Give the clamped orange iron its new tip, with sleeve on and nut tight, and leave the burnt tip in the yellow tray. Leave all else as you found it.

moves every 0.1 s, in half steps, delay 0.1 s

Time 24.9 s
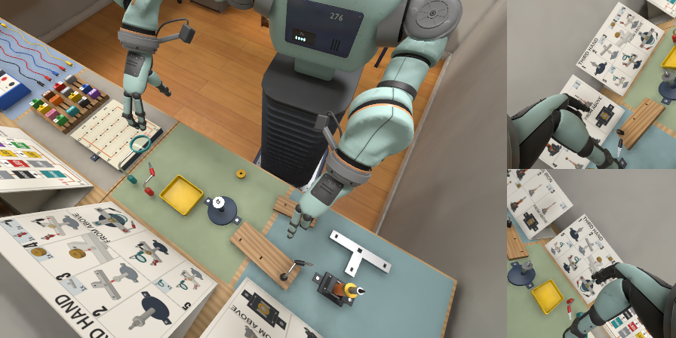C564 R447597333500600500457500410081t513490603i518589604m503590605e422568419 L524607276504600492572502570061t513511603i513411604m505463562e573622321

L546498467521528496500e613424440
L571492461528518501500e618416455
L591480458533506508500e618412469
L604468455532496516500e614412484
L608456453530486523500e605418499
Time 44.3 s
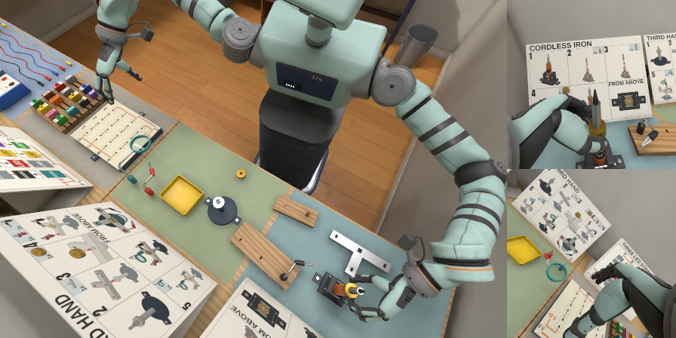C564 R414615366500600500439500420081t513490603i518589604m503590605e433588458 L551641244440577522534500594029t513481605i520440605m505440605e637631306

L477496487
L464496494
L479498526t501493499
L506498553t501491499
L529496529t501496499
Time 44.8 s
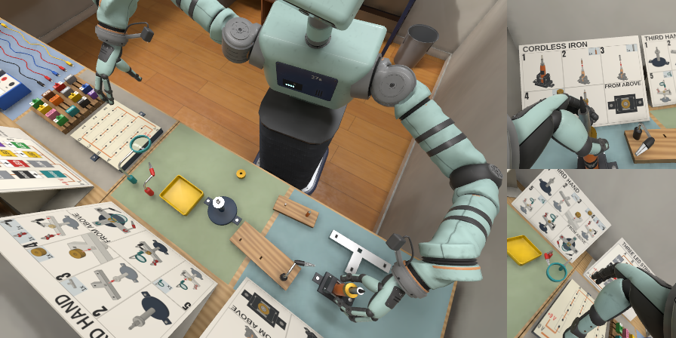C564 R414615366500600500439500420081t513490603i518589604m503590605e433588458 L547641245440577522534500594030t512483605i520440605m505440605e634631304

L543494493t500499500
L554496488t500501500
L553498496m499507499
L521496472m500506499
L484494448i498508499m500502500
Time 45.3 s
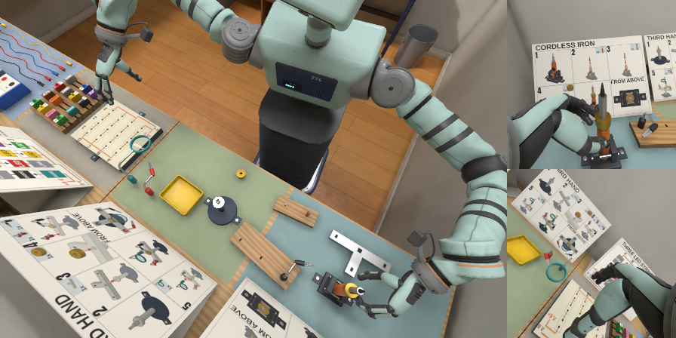C564 R414615366500600500439500420081t513490603i518589604m503590605e433588458 L557641244440577522534500594031t513481604i521436606m505440605e642629309

L467498474i499503499m500499500
L464500516i499500500
L459498522i500499500
L455498511t506497501
L473498529
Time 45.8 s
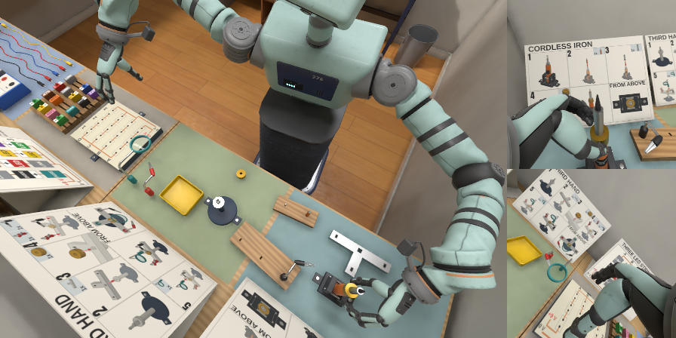C564 R415614367500600500439500420081t513490603i518589604m503590605e433588458 L549641242440577522534500594036t509489604i519440605m505440605e634630304

L503498551t505491500
L529496527t501496500
L545494493t499499500
L553496490m500503499
L553498496t499501500m500507499
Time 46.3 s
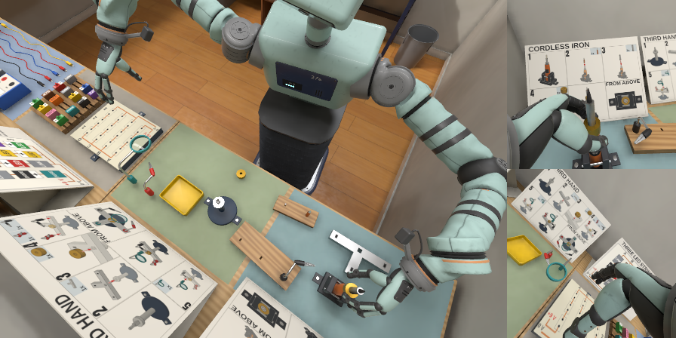C564 R414615366500600500439500421081t513490603i518589604m503590605e433588458 L552641246440577522534500594033t514480605i520436606m506435606e639629306

L521496472i499507499m500506498
L484494446i499509499m500502500
L467498474500500500500i500503500m500499500
L468500519i500500501
L482498532i500499500
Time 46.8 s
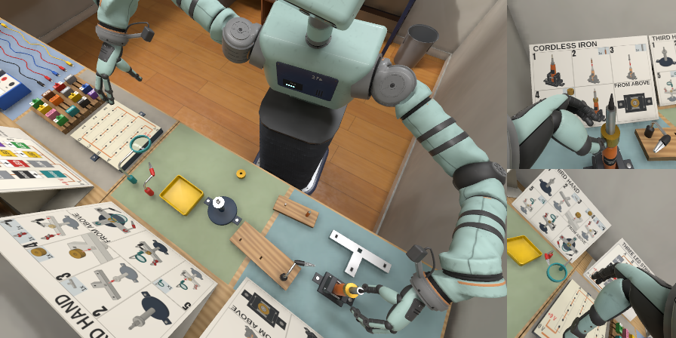C564 R414615366500600500439500420081t513490603i518589604m503590605e433588458 L553641240440577522534500594029t509483605i520441605m506440605e635630304

L493496525i500499500
L498486514497500490500t503497500
L497476506492500477500
L496470504486500464500t500499500
L494466503483500454500
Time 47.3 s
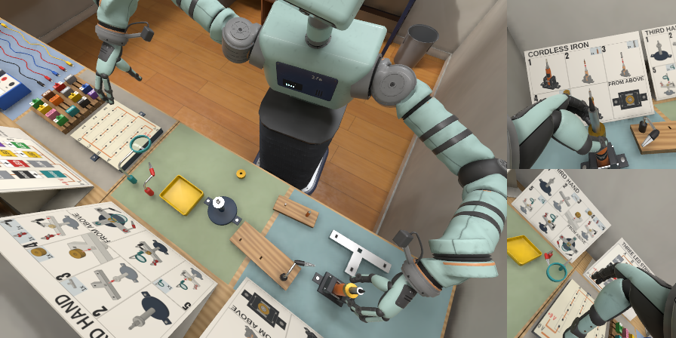C564 R414615366500600500439500421081t513490603i518589604m503590605e433588458 L551638244449584519534500594029t513481605i520440605m506440605e636627304

L493464505482500446500t499500500
L493468505480500442500
L494476503481500450500
L496484504486500464500
L500492504492500481500
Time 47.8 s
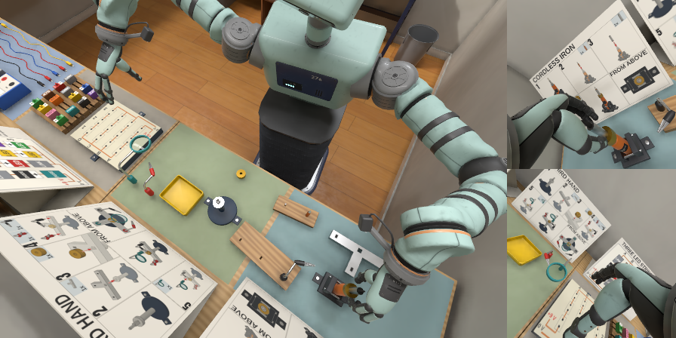C564 R414615366500600500439500421081t513490603i518589604m503590605e433588458 L550632244491600503534500594029t513481605i520440605m506440605e624615298

L502494502
L502496502500500498500
hold
hold
Lt500496500i500503500m500503500
Lt500494500i500505500m500505500
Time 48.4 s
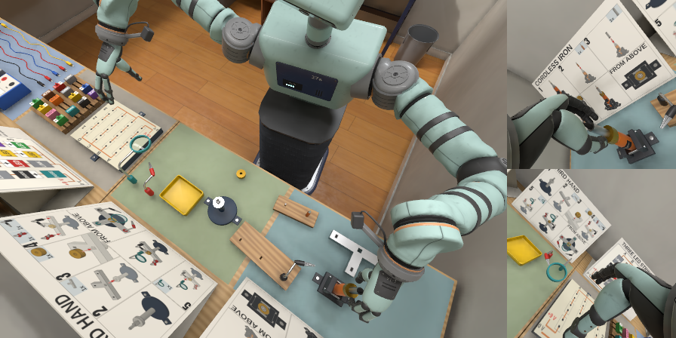C564 R414615366500600500439500420081t513490603i518589604m503590605e433588458 L550631244500600500534500594029t513481605i520440605m506440605e622613297

Lt500494500i500505500m500505500
Lt500494500i500505500m500505500
Lt500495500i500505500m500505500
Lt500494500i500505500m500505500
Lt500494500i500506500m500505500
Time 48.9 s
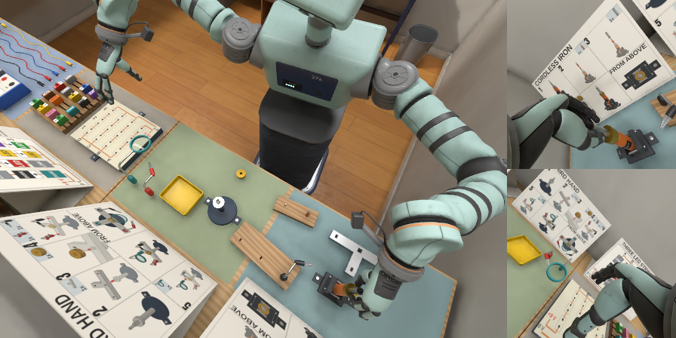C564 R414615366500600500439500420081t513490603i518589604m503590605e433588458 L550631244500600500534500594014t513473605i520447606m506446605e622613297

Lt500496500i500506500m500505500
Lt500500499i500506500m500505500
Lt500495498i500502499m500502499
Lt501489497i499502498m499502498
hold
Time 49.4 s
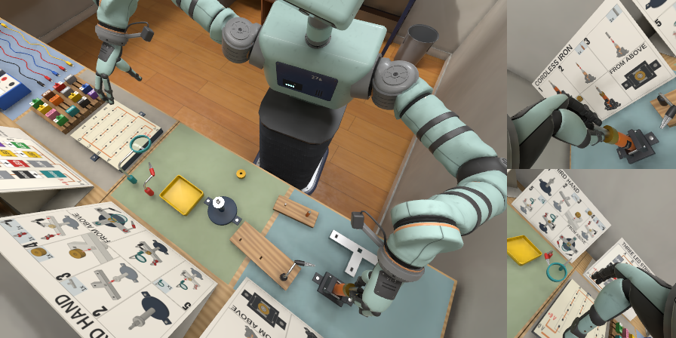C564 R414615366500600500439500420081t513490603i518589604m503590605e433588458 L550631244500600500534500594008t512472605i520453606m506452606e622613297

L502496502i499502499
L504488502494500501500i499503499m500503499
L504480504487500505500
L503476508483500506500
L505474511483500506500
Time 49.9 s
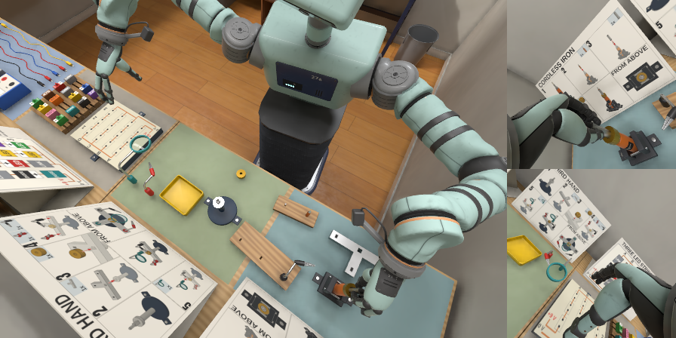C564 R414615366500600500439500420081t513490603i518589604m503590605e433588458 L550629245498600496534505594006t513469605i520451605m505450605e623613298

L505472509489500505500
L503470506
L500466500506500497500
L499462494517500494500t500493498m500505498
L499462494517500494500
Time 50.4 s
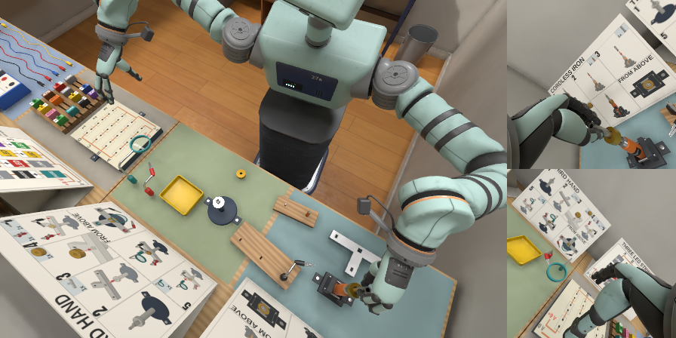C564 R414615366500600500439500420081t513490603i518589604m503590605e433588458 L551622245496599490534511593005t513469605i520451605m505450606e624610298

L498464496513500495500
L500476498
L502490500502500500500
hold
hold
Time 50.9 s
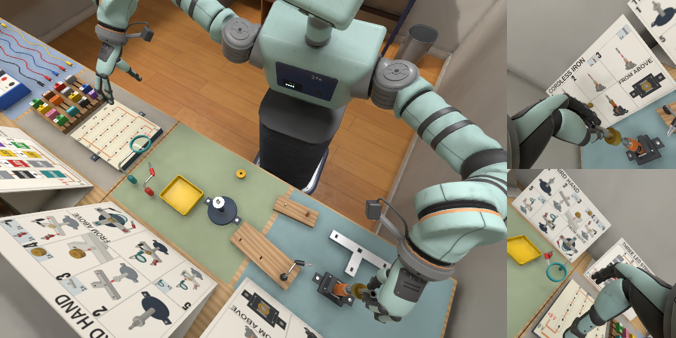C564 R414615366500600500439500420081t513490603i518589604m503590605e433588458 L550616244500600500534500594006t513469605i520452605m505450606e618605297

hold
L502492502
L502488502
L502490502
hold
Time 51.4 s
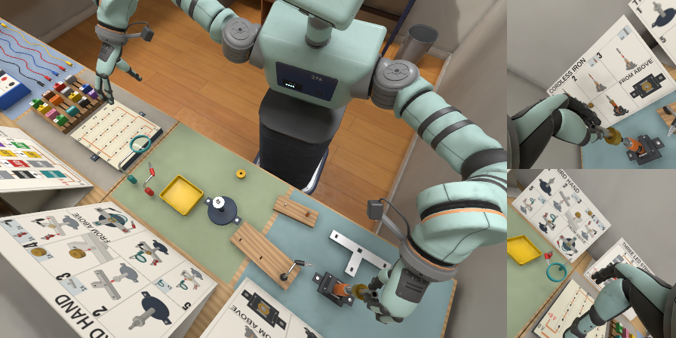C564 R414615366500600500439500420081t513490603i518589604m503590605e433588458 L551615244500600500534500594006t513469605i520452605m505450606e618605297

hold
L500496502t499493497m500506497
hold
L502496502
hold
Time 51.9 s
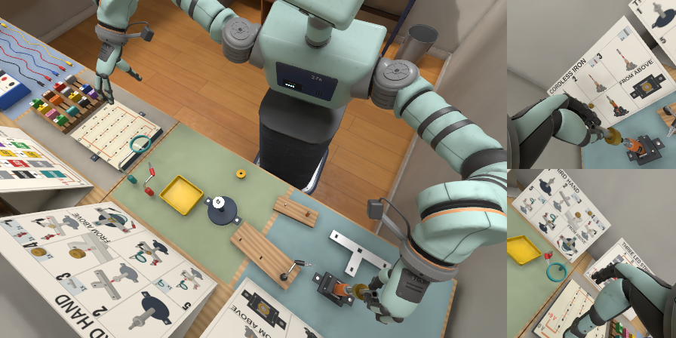C564 R414615366500600500439500420081t513490603i518589604m503590605e433588458 L550614244500600500534500594006t513469605i520452605m506450605e617605297

hold
L502478502
L504460502
L508452503
L516454502
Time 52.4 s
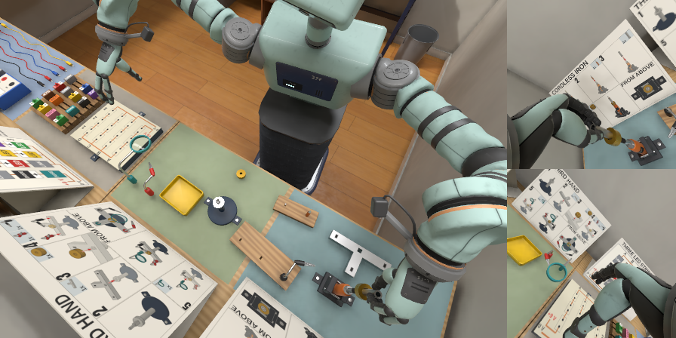C564 R414615366500600500439500420081t513490603i518589604m503590605e433588458 L550612244500600500534500594006t512469605i520452605m506450605e616603297

L540480498
L565514495500498500500
L577554494
L581584495500498500500
L571606496e571550530
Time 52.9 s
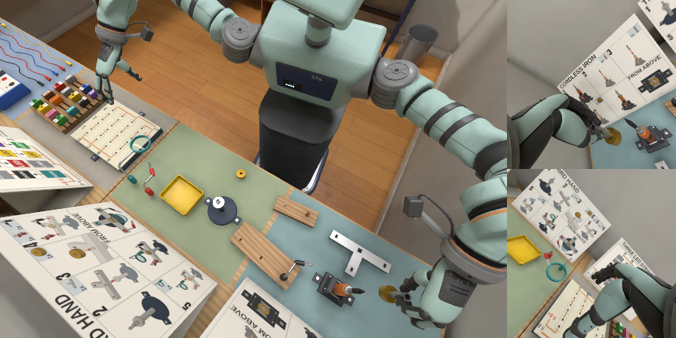C564 R414615366500600500439500420081t513490603i518589604m503590605e433588458 L563611243500600500533500594006t512469605i520452605m506450605e626603300

L557614498500498498500
L540620498
L526618501502498500500
L516600502
L508578501
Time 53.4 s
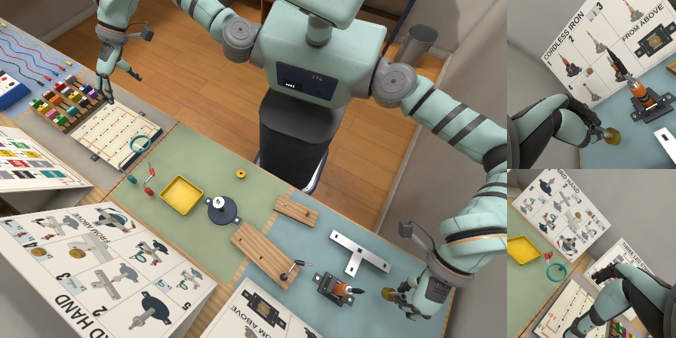C564 R414615366500600500439500420081t513490603i518589604m503590605e433588458 L576640242500600500532500595006t512470605i520452605m506450605e642615308

L502556502
L502540502i500502500
L502530502
L500522502
L500512502
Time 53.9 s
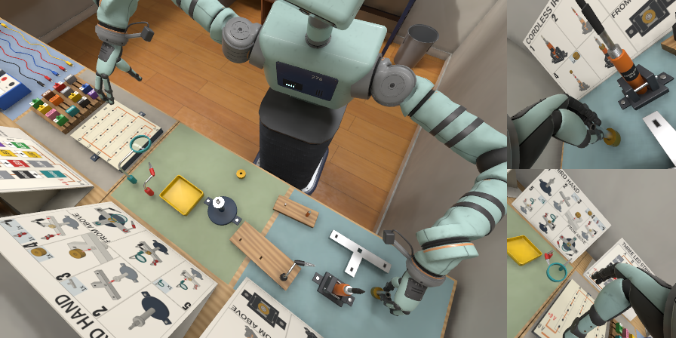C564 R414615366500600500439500420081t513490603i518589604m503590605e433588458 L578659242500600500531500595006t512469604i520452605m506450605e644621310

hold
hold
hold
hold
L502500500500496500500t500496499i500501500m500502499
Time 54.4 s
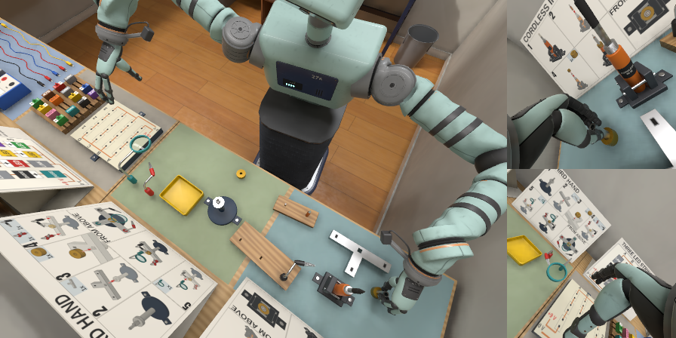C564 R414615366500600500439500420081t513490603i518589604m503590605e433588458 L577661242500600500531500595005t512470604i520453605m506451605e644621310

L502500502500492500500t500499500i500499500m500500501
Lt500501500m500499500
L502496502t500502500i500498500m500498500
L502480500t500502500i500497500m500498499
L500458502t500503500i500497500m500497500
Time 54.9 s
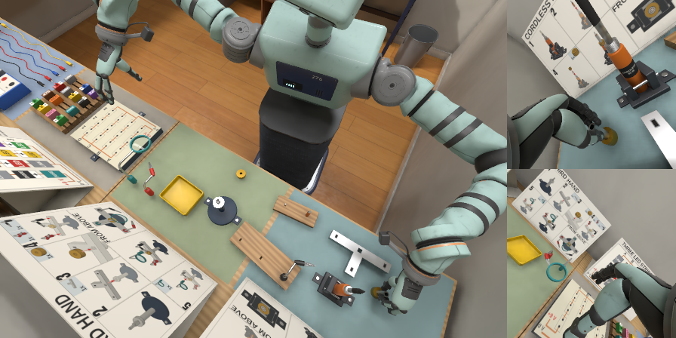C564 R414615366500600500439500420081t513490603i518589604m503590605e433588458 L577661242500600500528500596009t512471605i520451606m506449605e644621309

L500436502t500503500i500497500m500497500
L496416504i500497500m500499500
L483396504500502500500
L470382503500504500500
L449380504500506500500
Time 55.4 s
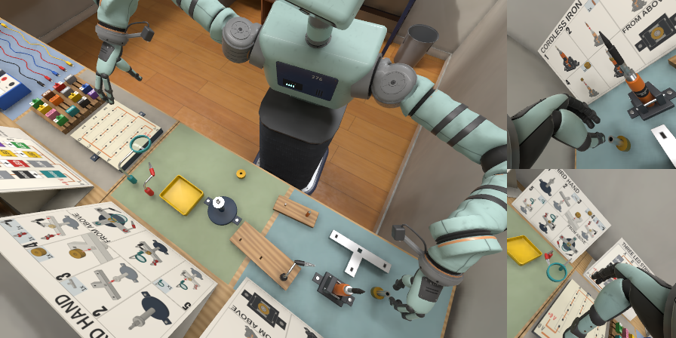C564 R414615366500600500439500420081t513490603i518589604m503590605e433588458 L576642242500600500529500596015t512475605i520447605m506446605e641615308

L431390509500506500500
L417418509500504500500
L413446509498504500500
L433482509
L457512507
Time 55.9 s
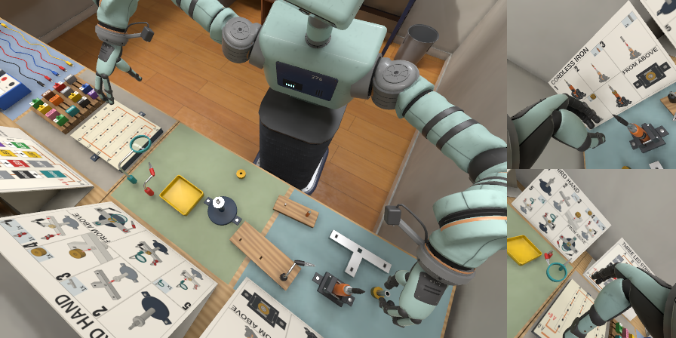C564 R414615366500600500439500420081t513490603i518589604m503590605e433588458 L559619243500600501533499595016t512475605i520447606m506446605e622607298

L481536504
L498548502
L504544500
L502532502
L502518502
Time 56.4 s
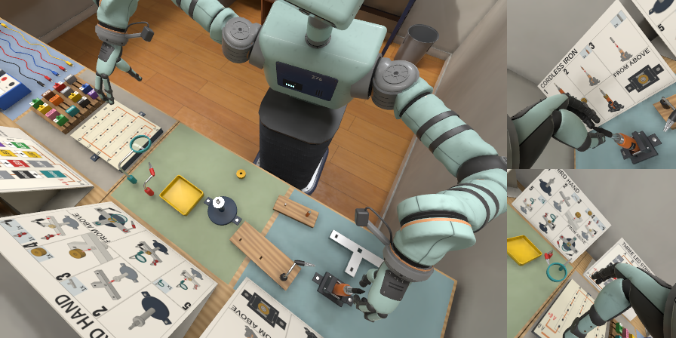C564 R414615366500600500439500420081t513490603i518589604m503590605e433588458 L550627244500600500533500594016t512475605i520447606m506446605e620611297

hold
L502498502
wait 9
Lt501494500i500506500m500505500
hold
Lt500494500i500506500
